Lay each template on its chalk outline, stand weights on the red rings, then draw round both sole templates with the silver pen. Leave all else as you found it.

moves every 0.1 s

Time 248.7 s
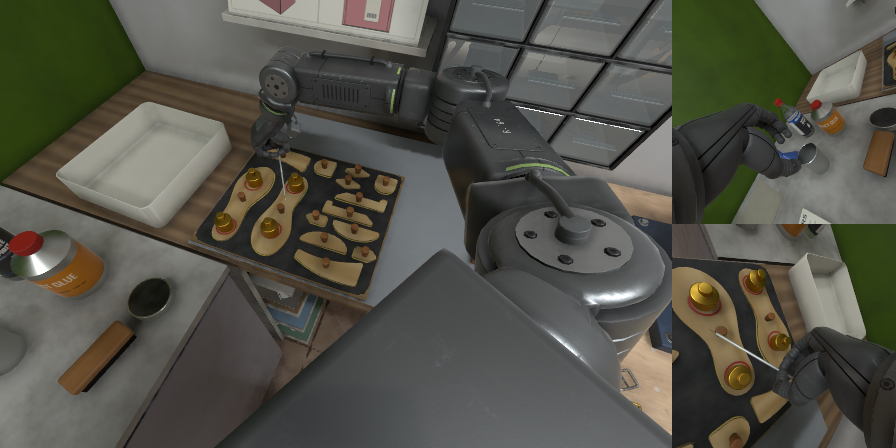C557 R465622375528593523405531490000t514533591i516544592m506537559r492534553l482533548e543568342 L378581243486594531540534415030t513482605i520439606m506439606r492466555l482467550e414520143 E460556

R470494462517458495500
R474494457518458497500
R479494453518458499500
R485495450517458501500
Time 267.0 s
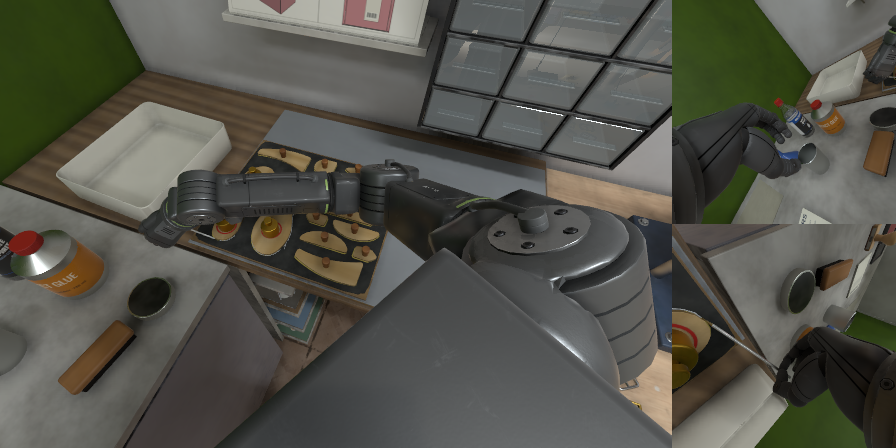C557 R414628336454552572442544431000t514533591i516544592m506537559r492534553l482533548e520598327 L378581243486594531540534415030t513482605i520439606m506439606r492466555l482467550e414520144 E460556

R495498530489528501500
R499498531490528503500
R504498531490527504500
R508498531490527505500
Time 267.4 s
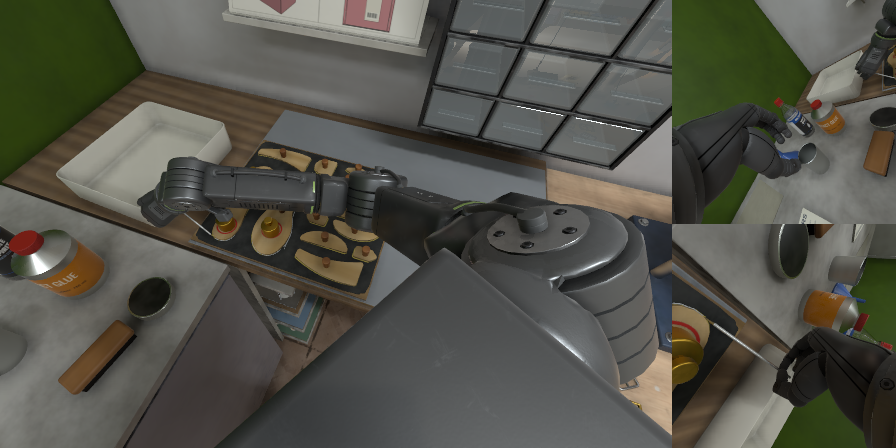C557 R414628347476560576421534448000t514533591i516544592m506537559r492534553l482533548e515599325 L378581243486594531540534415030t513482605i520439606m506439606r492466555l482467550e414520144 E460556

R511498529490527506500
R514499528491527507500
R517498525493526509500
R520498524494526510500
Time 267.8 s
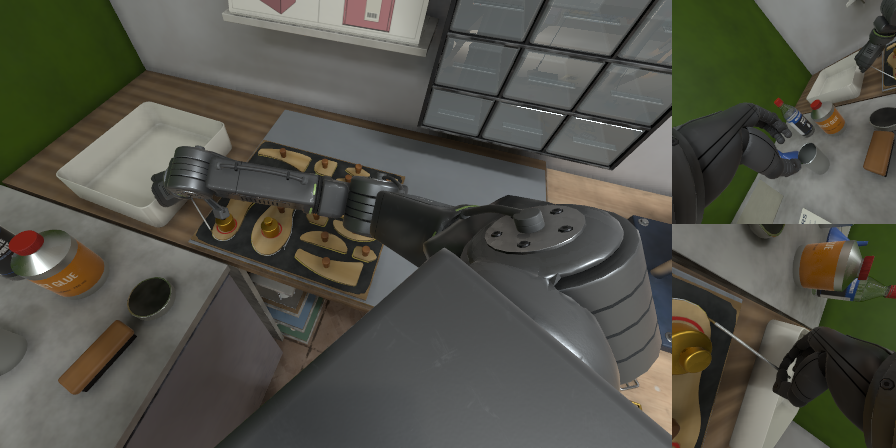C557 R419628356494567574407522472000t514533591i516544592m506537559r492534553l482533548e515601323 L378581243486594531540534415030t513482605i520439606m506439606r492466555l482467550e414520144 E460556

R523498521495527511500
R525498519496527511500
R527499517498528511500
R528499516499527511500
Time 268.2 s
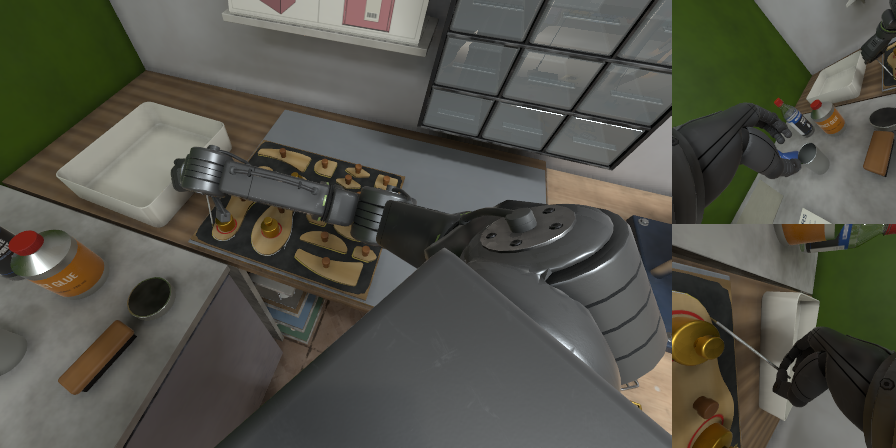C557 R427628363508571570400509503000t514533591i516544592m506537559r492534553l482533548e519605320 L378581243486594531540534415030t513482605i520439606m506439606r492466555l482467550e414520144 E460556

R528498518500524511500
R525498520501518508500
R512499524501503499500
R498500526501488491500
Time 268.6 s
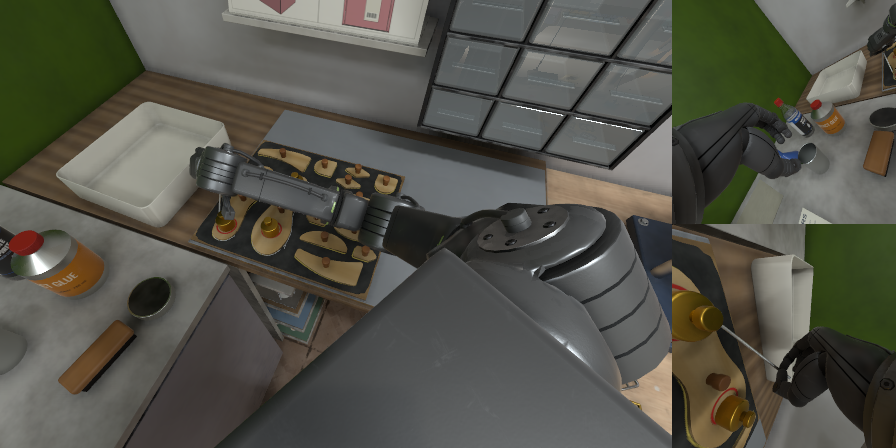C557 R434628370515571568402503518000t514533591i516544592m506537559r492534553l482533548e522608319 L378581243486594531540534415030t513482605i520439606m506439606r492466555l482467550e414520144 E460556

R492500529501481489500
R494499530501483493500
R499499531500489498500
R503499530
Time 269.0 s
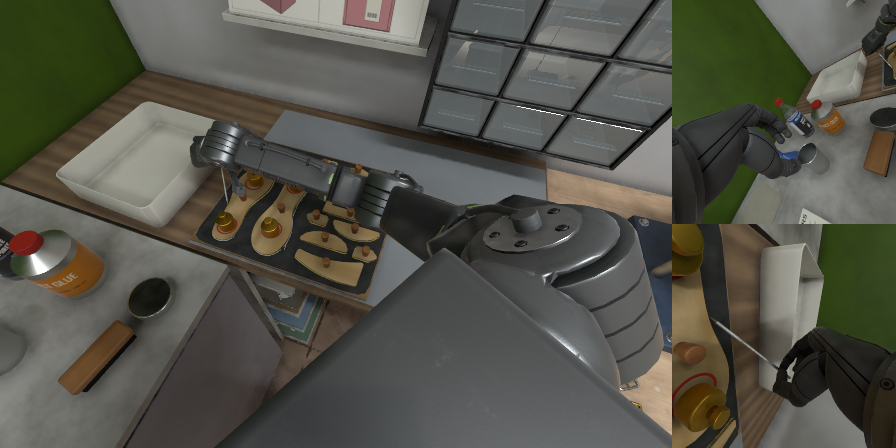C557 R432628380508570571401511501000t514533591i516544592m506537559r492534553l482533548e521601325 L378581243486594531540534415030t513482605i520439606m506439606r492466555l482467550e414520143 E460556

R505499530
R505499530500501501500
R507499530500504502500
R510499529500508503500
